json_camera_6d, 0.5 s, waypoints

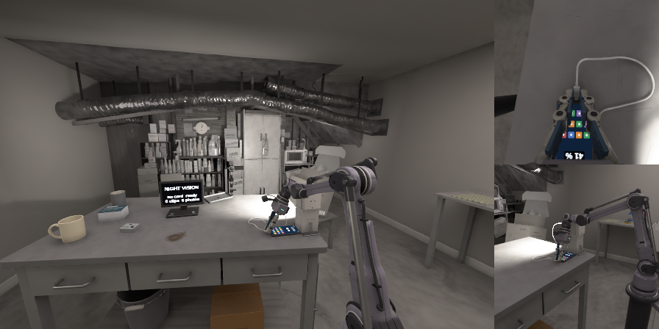R 104 309 799, -42 90 8, -18 -16 97, 10. Camera 465, 0 -99 -17
{"arm": {"position": [0.104, 0.309, 0.799], "rotation": [-0.890, -0.396, -0.228, -0.175, -0.165, 0.971], "gripper": 0.010}}

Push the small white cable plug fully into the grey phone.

{"arm": {"position": [0.083, 0.311, 0.794], "rotation": [-0.921, -0.324, -0.218, -0.171, -0.168, 0.971], "gripper": 0.000}}
